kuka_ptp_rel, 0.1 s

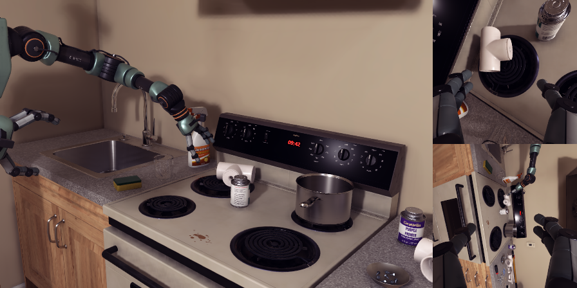R joints 62 -2 36 69 -105 -78, 631 1 341, -24 90 -35, 6 38 92, 100, tips 0 -59 145, 12 57 147, -12 58 147. L joints -13 74 88 -135 60 -64, 454 689 156, 29 43 -85, 35 -88 -32, 112, tips 0 65 145, 12 -64 147, -12 -64 146. Torso joints 900. Camera 1486 -382 584, -65 72 -26, 74 67 1

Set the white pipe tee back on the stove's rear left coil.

END
